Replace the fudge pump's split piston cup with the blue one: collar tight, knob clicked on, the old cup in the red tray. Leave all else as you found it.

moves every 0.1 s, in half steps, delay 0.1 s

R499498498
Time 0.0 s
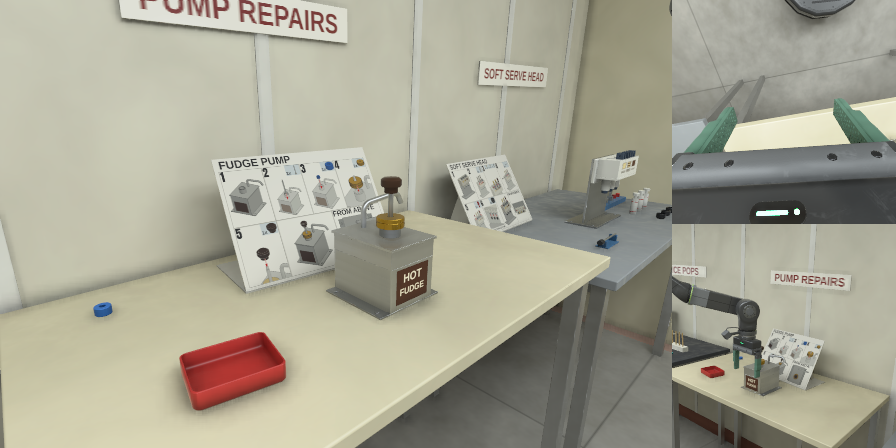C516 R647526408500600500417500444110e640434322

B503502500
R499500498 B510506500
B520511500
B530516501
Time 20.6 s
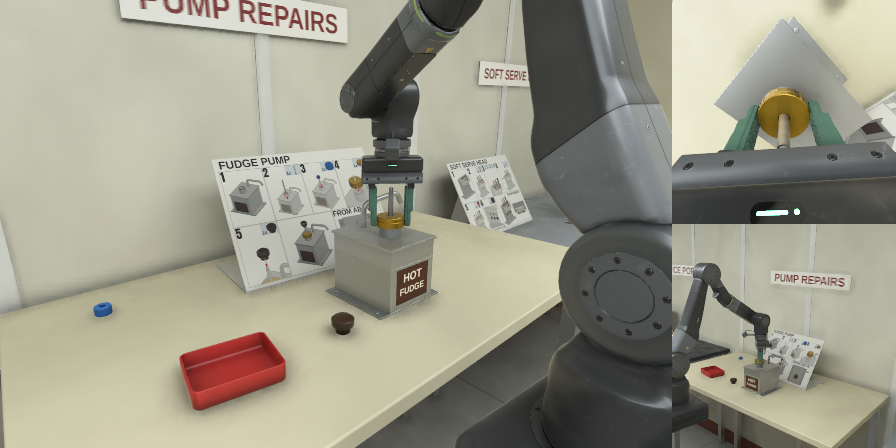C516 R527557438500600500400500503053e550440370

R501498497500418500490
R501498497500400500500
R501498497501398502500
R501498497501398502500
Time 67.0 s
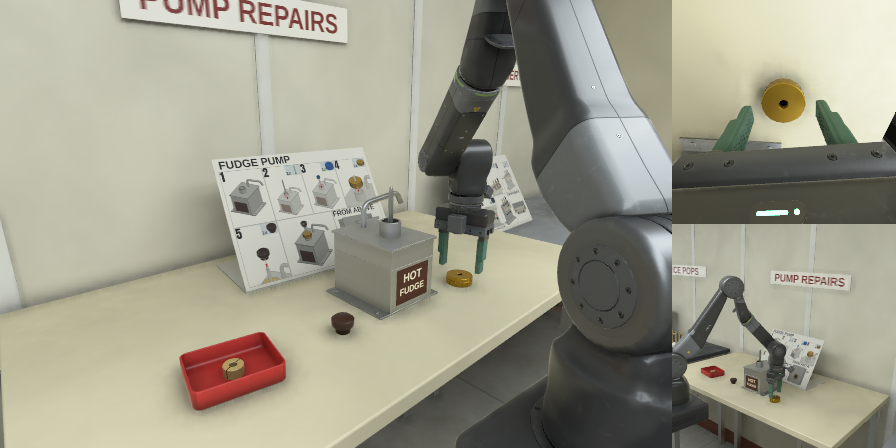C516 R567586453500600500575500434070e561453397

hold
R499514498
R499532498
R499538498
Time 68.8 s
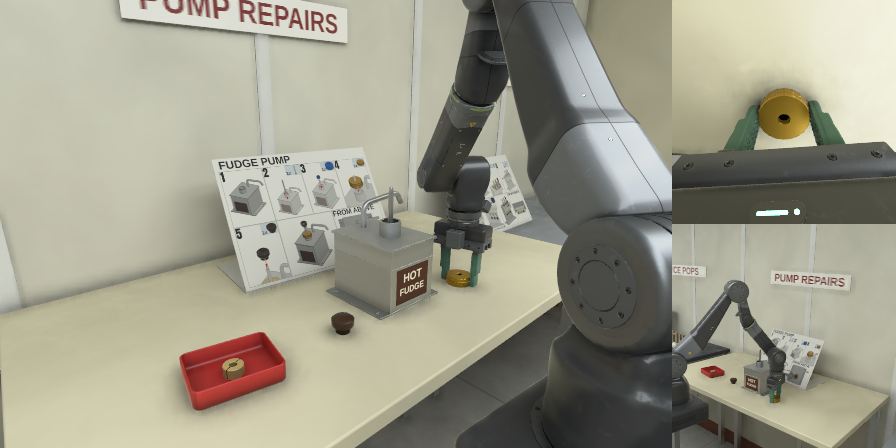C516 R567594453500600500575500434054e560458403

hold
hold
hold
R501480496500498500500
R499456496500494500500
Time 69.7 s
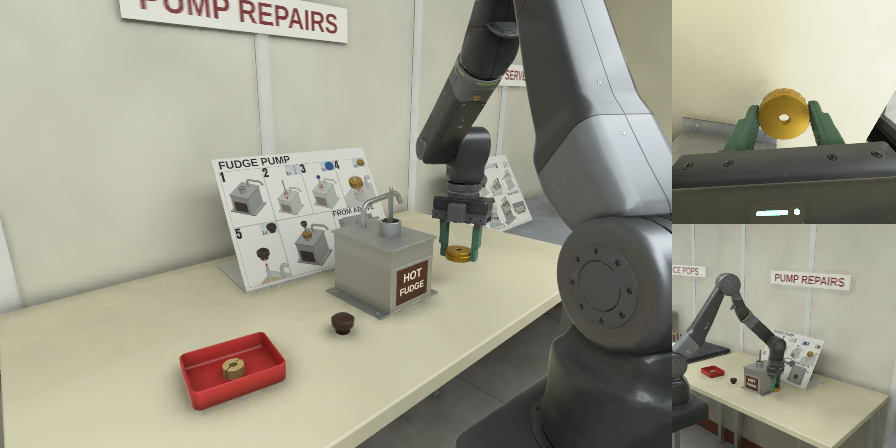C516 R565577452500600500584500445054e561450393

R456406484500468500500
R448410479500466500500
R441416477500466500500
R436418476501468502500
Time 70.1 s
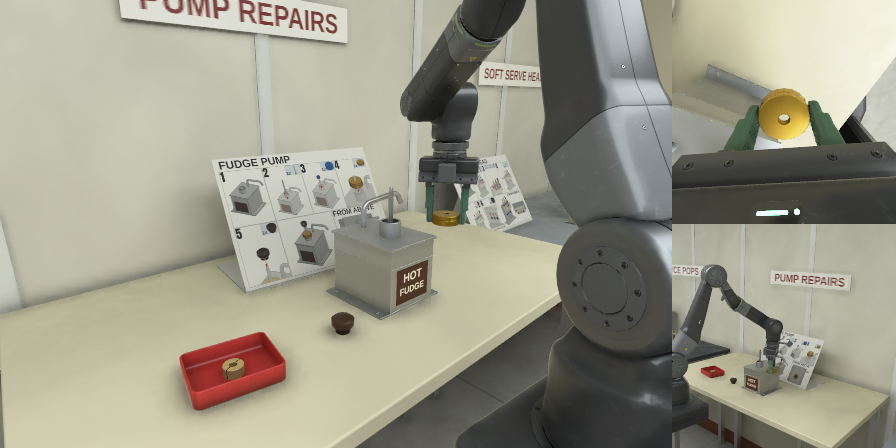C516 R555556449500600500595500468054e560442377

R434420475501468502500
R435420474498466501500
R435420474498466501500
R434426475500464500500
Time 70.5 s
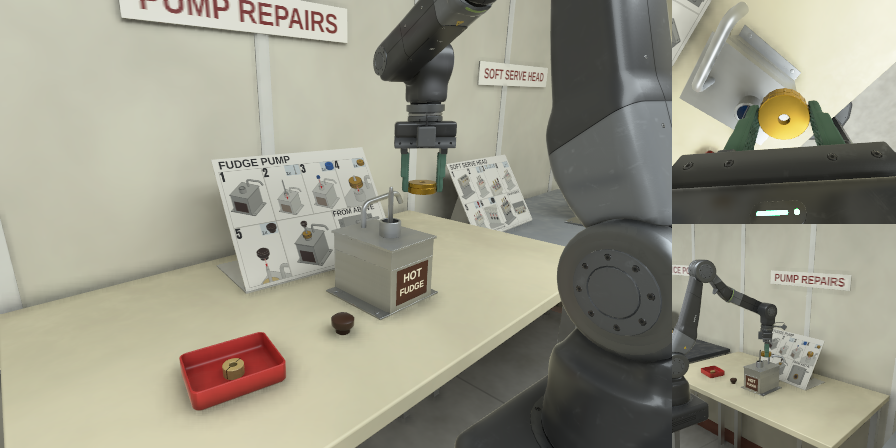C516 R541539443500600500600500493054e558437365

R434452475500458500500
R439484478500456500500
R463514486498466501500
R487530494499482503500
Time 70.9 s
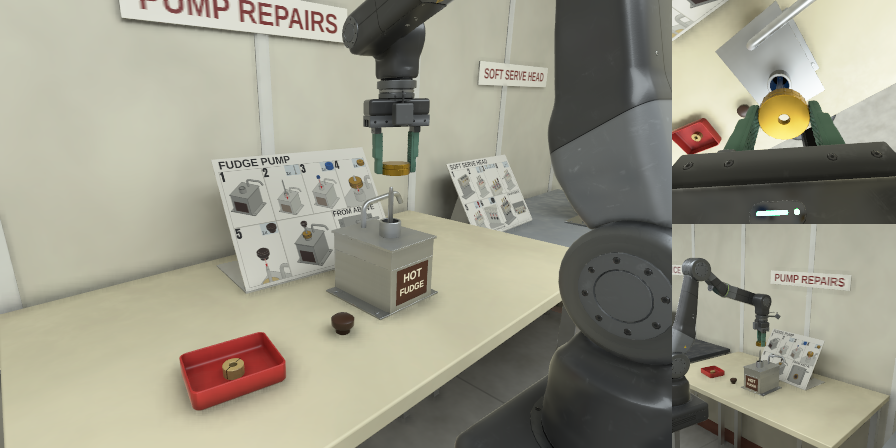C516 R527532438501600500597499523054e557435359

R499524498501494502500
R502508499
R501500497500498500500
hold
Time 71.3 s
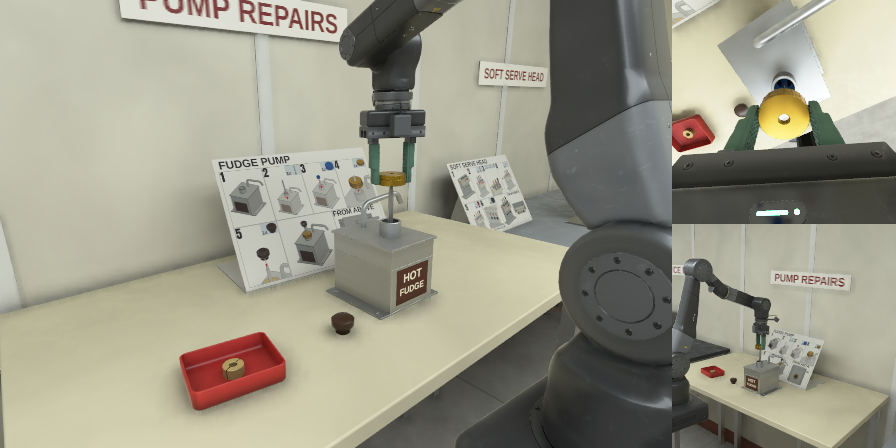C516 R527536438500600500596500528054e555436360

hold
hold
R501510497
R502524499
R502528499
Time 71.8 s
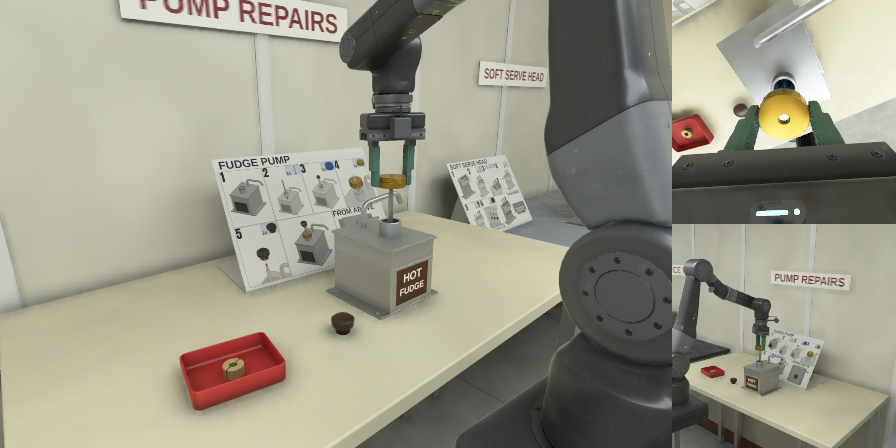C516 R527538438500600500596500529054e555436361

R501524497
R501512497
R501502497
hold
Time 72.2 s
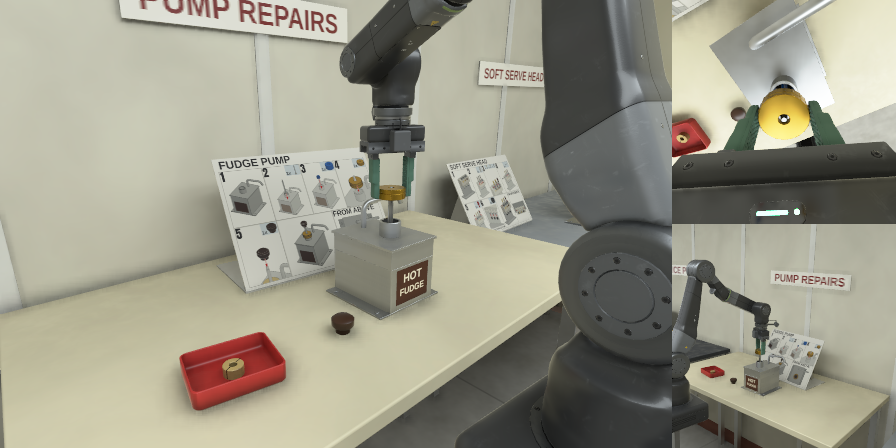C516 R527543438500600500596500529054e554437363

hold
R499500498
R499504498
R501506497
R501504497
hold
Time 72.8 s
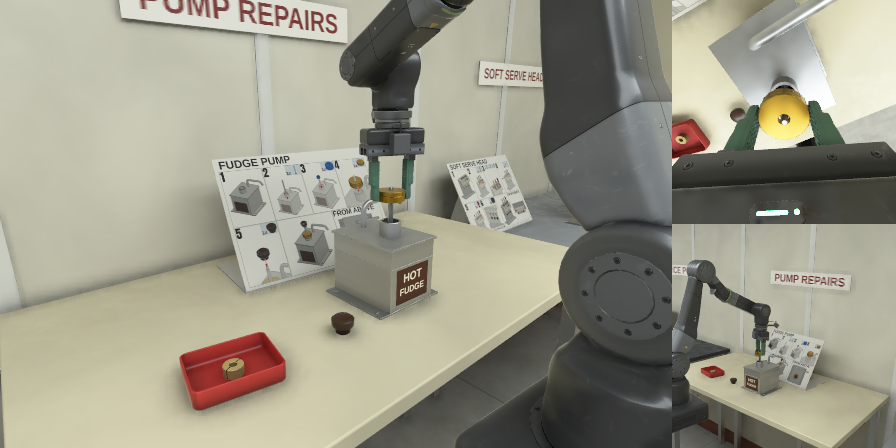C516 R527544438500600500596500529054e553437364

hold
hold
R502514499
R502532499
R499538498
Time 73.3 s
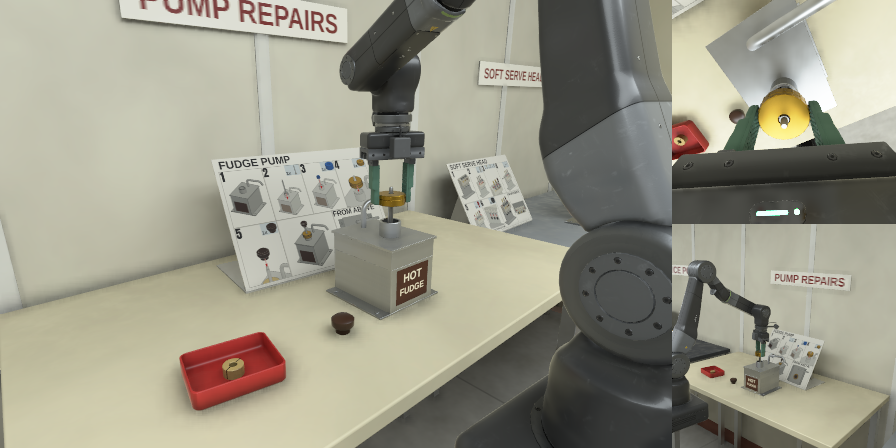C516 R527547438500600499596500529054e553438364

R501534497
R501526497
R501518497
R501514497
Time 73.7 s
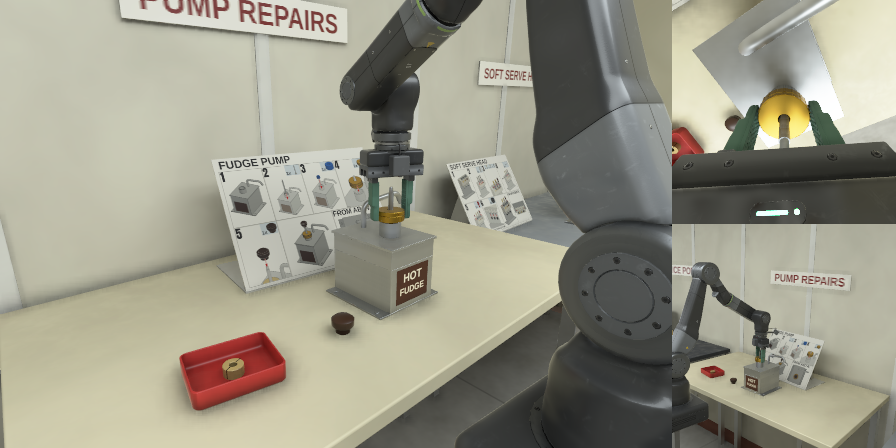C516 R527554438500600500596500529054e550439368

R501512497
hold
hold
R499502498500546500500
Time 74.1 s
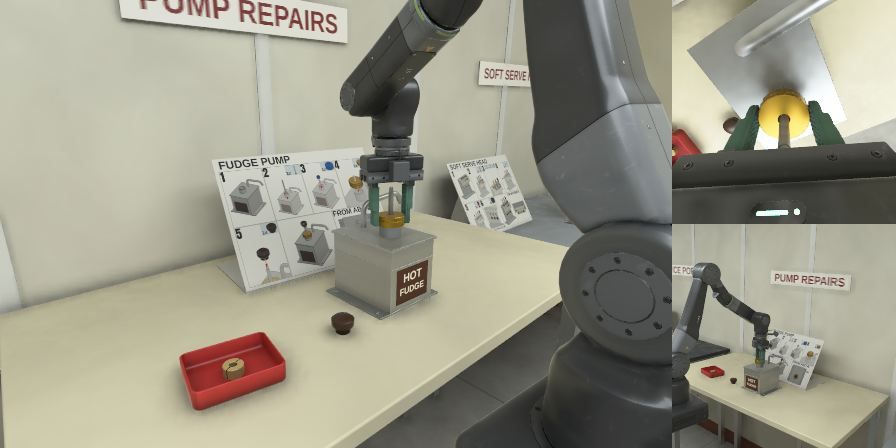C516 R527556438500600500596500529054e550440369

R499502498500592500500
R499502498500610500500
R499502498500612500500
R499502498500610500500
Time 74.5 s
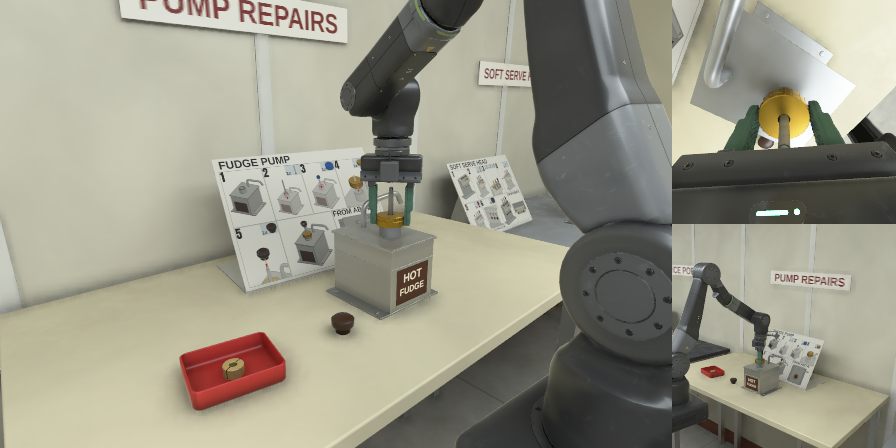C516 R527556438500600500594500465054e550440369

R499500498500610500500
R499500498500612500500
R499500498500612500500
R499500498500610500500
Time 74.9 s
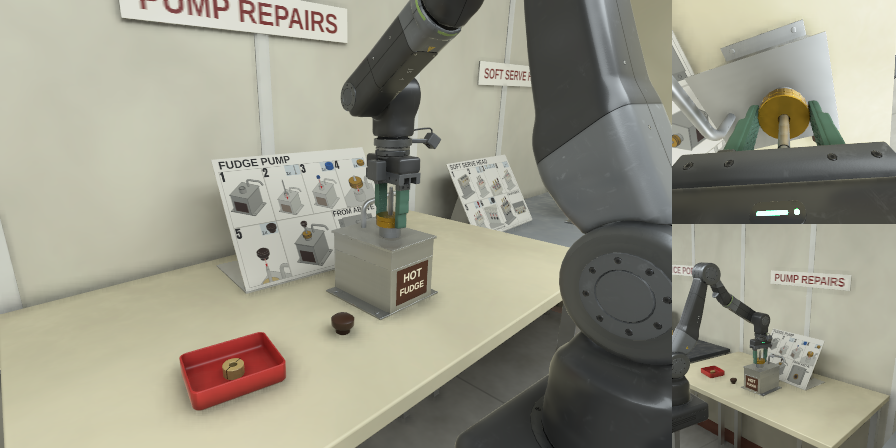C516 R527556438500600500537500407054e550440369

R498500501500610500500
R498500501500612500500
R498500501500610500500
R498500501500610500500
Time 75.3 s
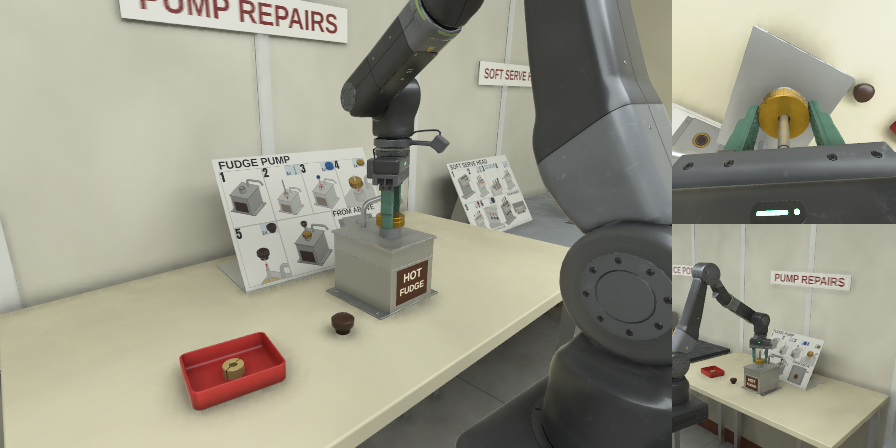C516 R527556438500600500456500410054e550440369

R498500501500610500500
R498500501500610500500
R498500501500610500500
R500500500500610500500
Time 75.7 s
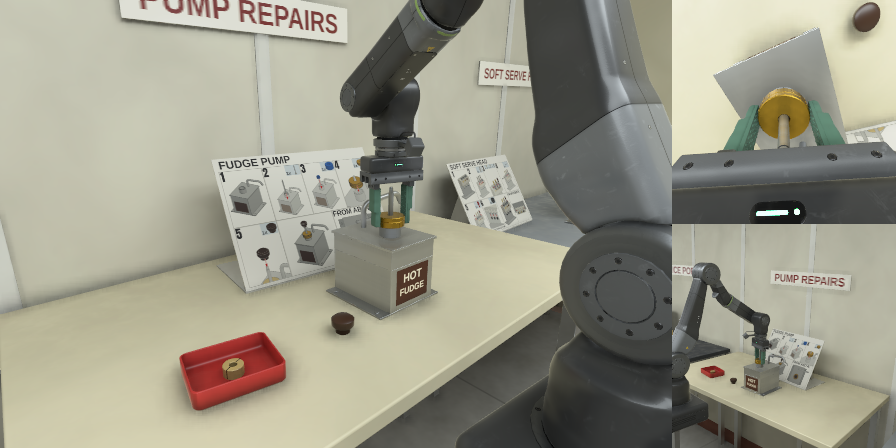C516 R527556438500600500404500471054e550440369

R500500500500612500500
R500500500500612500500
R500500500500610500500
R500498500500610500500
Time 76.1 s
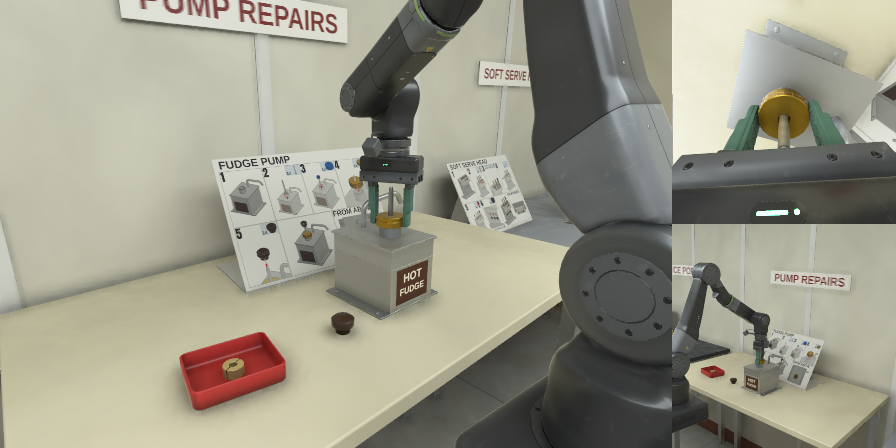C516 R527556438500600500414500552054e550440369

R500498500500610500500
R500498500500608500500
R500498500500608500500
R502498499500610500500
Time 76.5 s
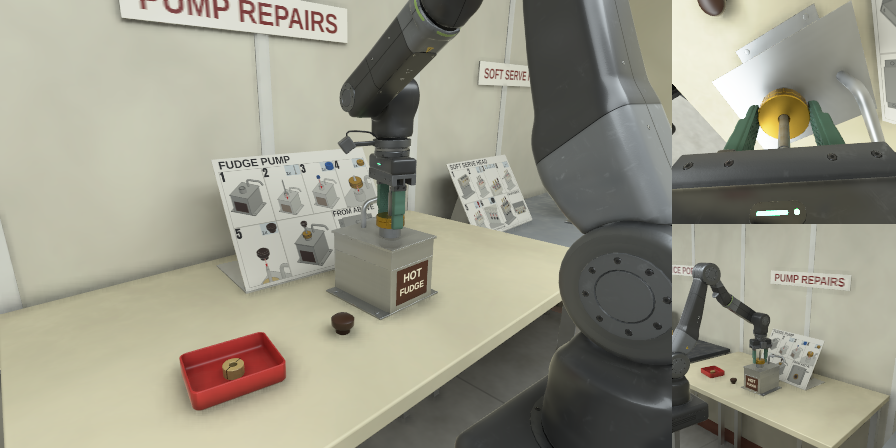C516 R527556438500600500480500598054e550440369

R502498499500610500500
R502498499500610500500
R502500499500602500510
R502500499500564500500
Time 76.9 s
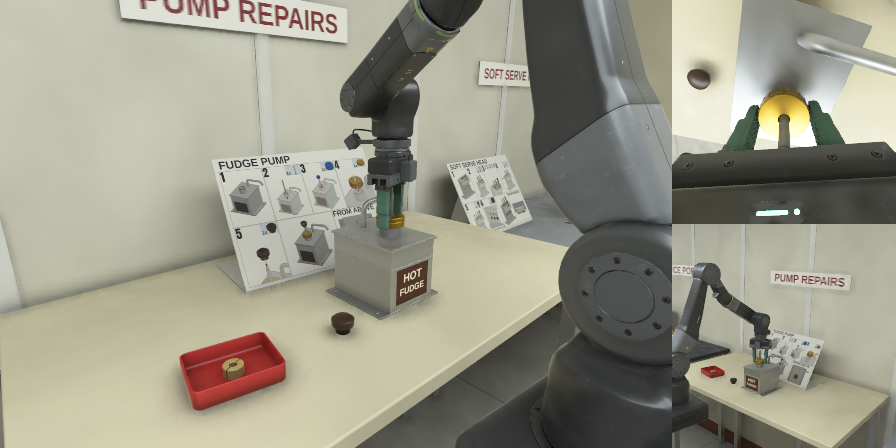C516 R527556438500600500559500581054e550440369

hold
hold
R499498498500500500500
R499498498
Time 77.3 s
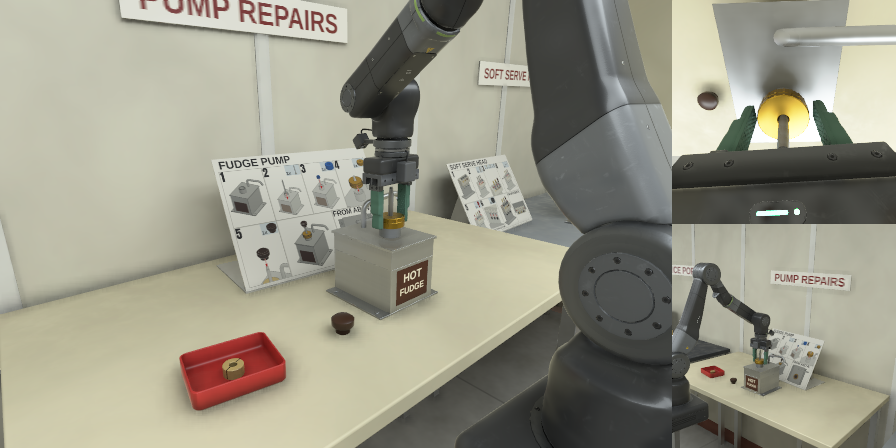C516 R527556438500600500573500569064e550440370

hold
hold
R501498497500456500500
R501498497500410500500
R501500497500396500500
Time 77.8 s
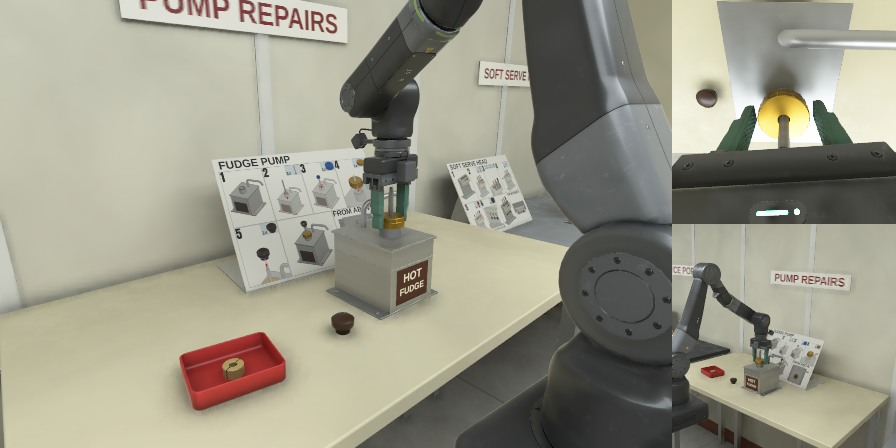C516 R527556438500600500563500577064e550440369

R501500497500394500500
R501498497500394500500
R501498497500394500500
R501498497500394500500
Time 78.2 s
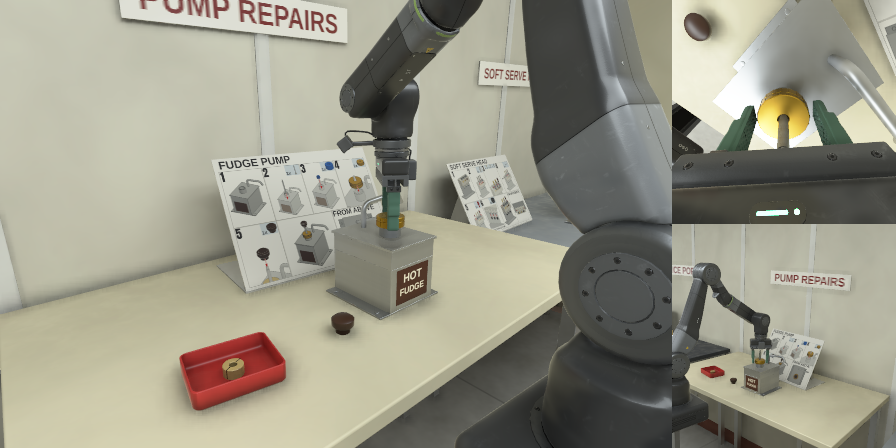C516 R527556438500600500489500599064e550440369

R502500499500394500500
R502500499500394500500
R501498497500396500500
R501498497500396500500
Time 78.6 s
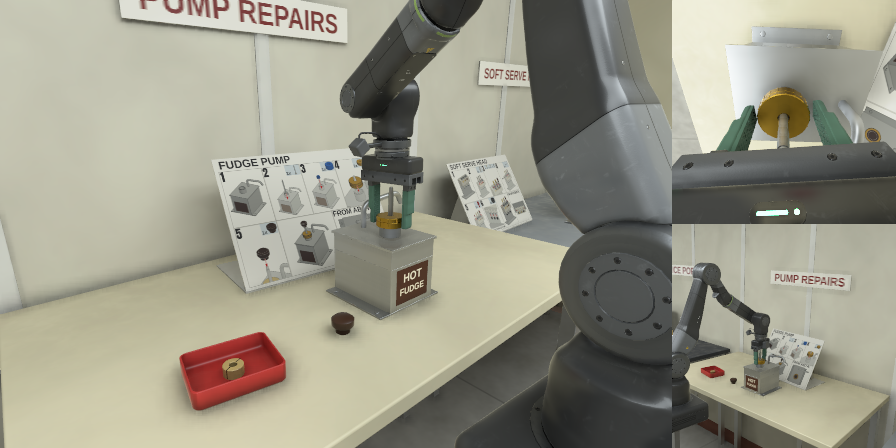C516 R527557438500600500420500560064e550440369

R501498497500394500500
R501500497500394500500
R501498497500394500500
R502498499500394500500
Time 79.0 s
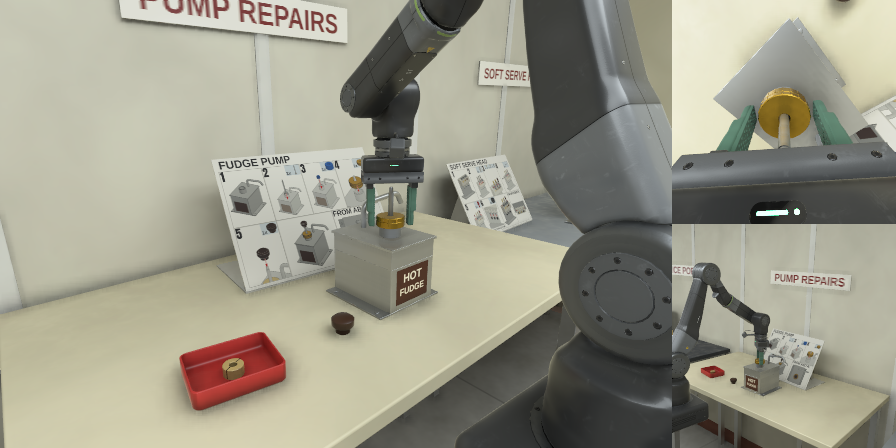C516 R527556438500600500401500485064e550440369

R500498500500394500500
R499500498500394500500
R501500497500402500500
R501498497500440500500
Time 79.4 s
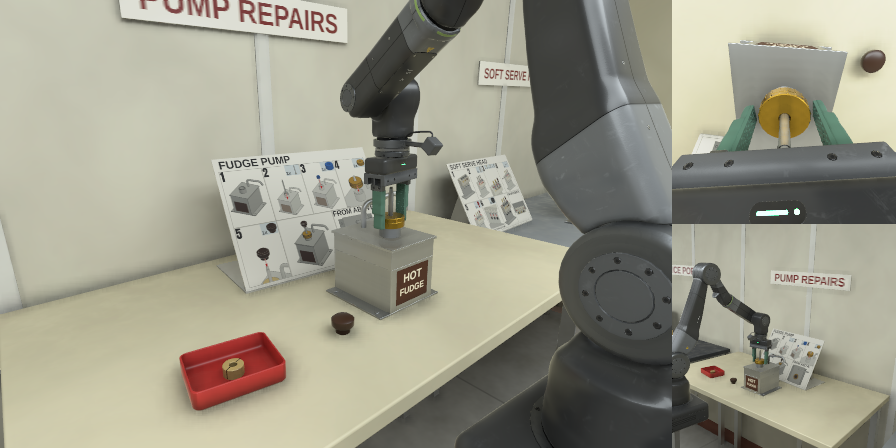C516 R527556438500600500442500418064e550440369

R501498497500480500500
hold
R501500497500500500460
R502498499500500500460
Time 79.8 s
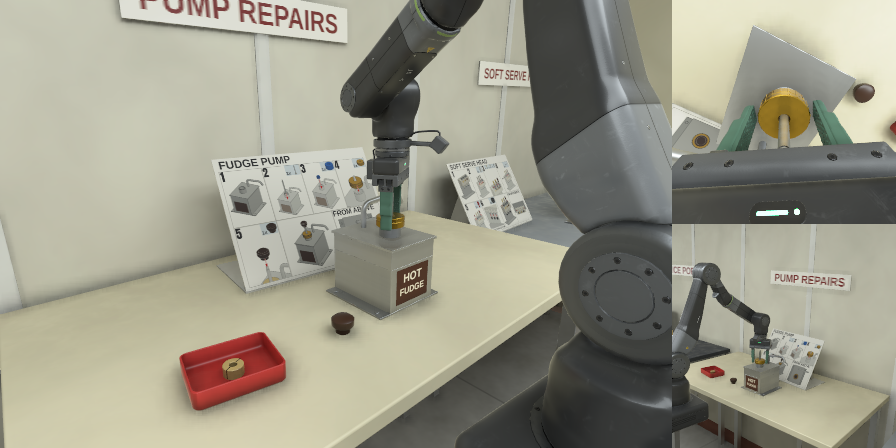C516 R527556438500600500466500406064e550440369

R502498499500500500460
R499498498502500499460
R500498500502508499490
R500498500500544500490
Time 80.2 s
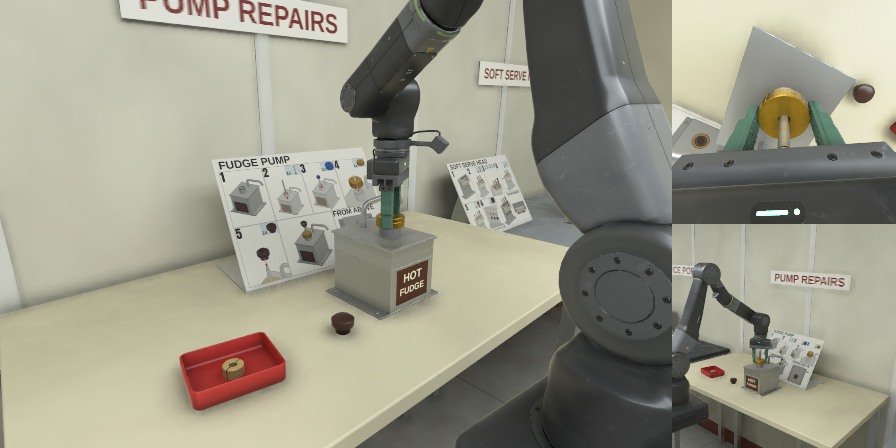C516 R527556438500600500466500406054e550440369

R502498499500584500490
R502498499502604499500
R502498499502606499500
R502498499502606499500
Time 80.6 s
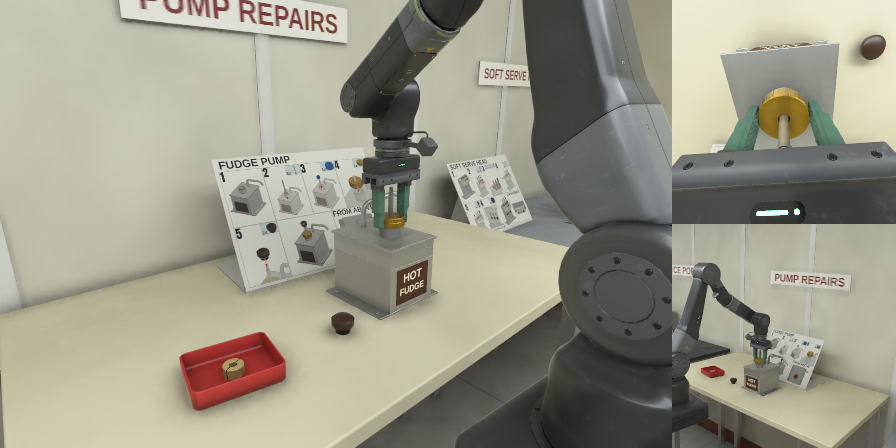C516 R527556438500600500417500444054e550440369

R502498499502606499500
R502498499502606499500
R502498499502606499500
R502498499500606500500
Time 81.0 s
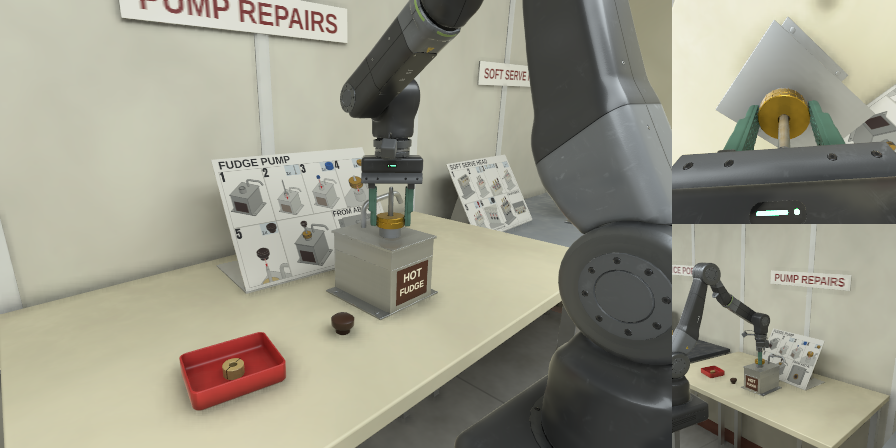C516 R527557438500600500402500521054e550440369

R502498499500604500500
R502498499499604498500
R504498499499606498500
R504498499499606498500
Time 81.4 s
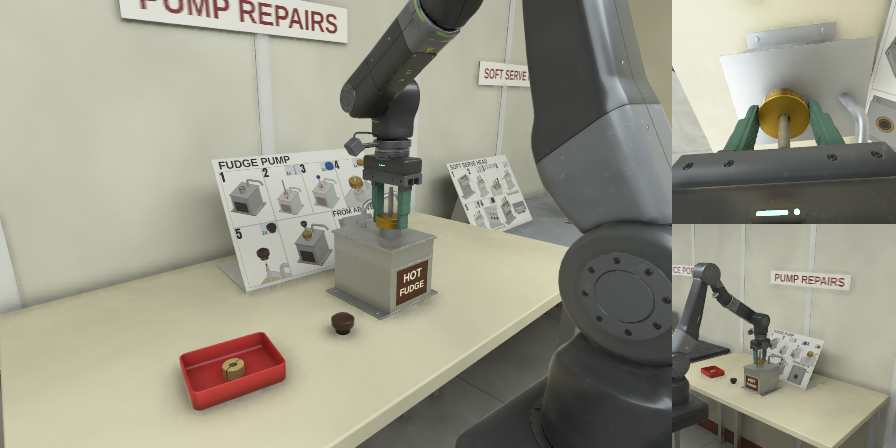C516 R527557438500600500447500584054e550440369

R504498499499606498500
R504498499499606498500
R504498499500606500500
R504498499500606500500
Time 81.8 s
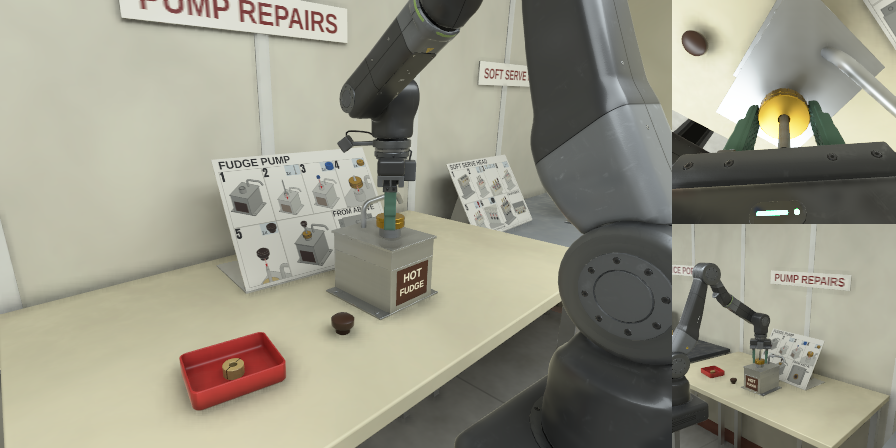C516 R527557438500600500524500597054e550440369

R503498497500598500510
R503498497500560500500
R503498497500522500500
hold
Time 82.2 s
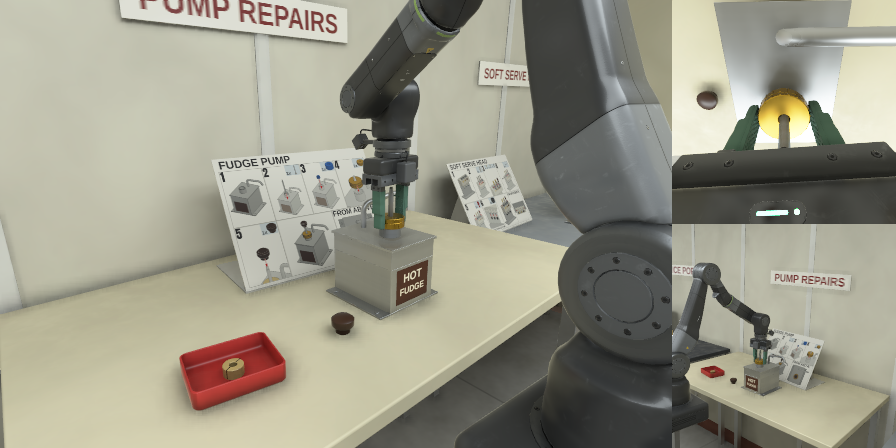C516 R527557438500600500573500569061e550440369

hold
hold
R499500498500454500500
R499498498500410500500
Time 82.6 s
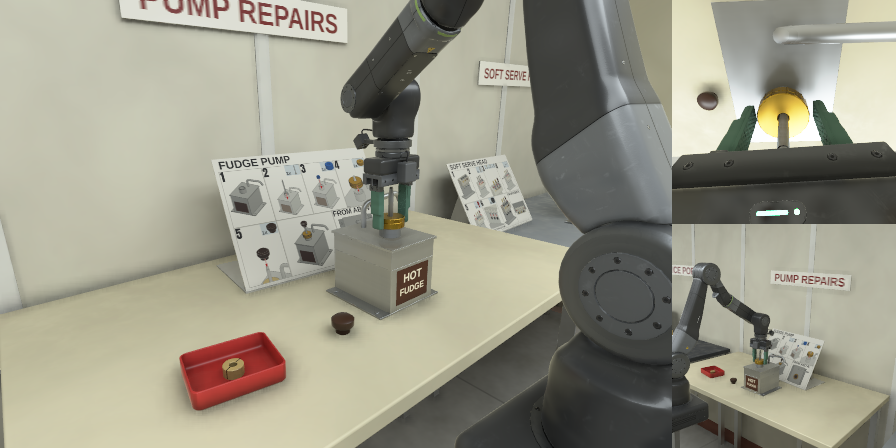C516 R527557438500600500570500571064e550440369

R502498499500396500500
R502498499500394500500
R501500497500394500500
R501500497500394500500
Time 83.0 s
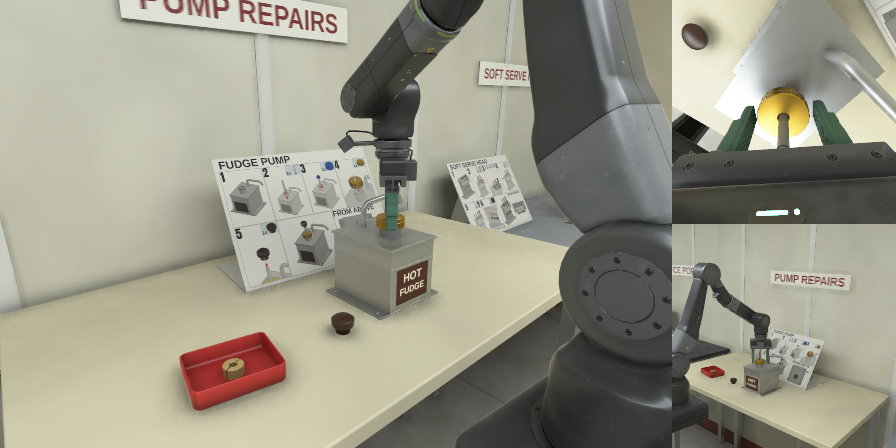C516 R527557438500600500499500600064e550440369

R501498497500394500500
R500498500500394500500
R500498500500394500500
R501500497500394500500
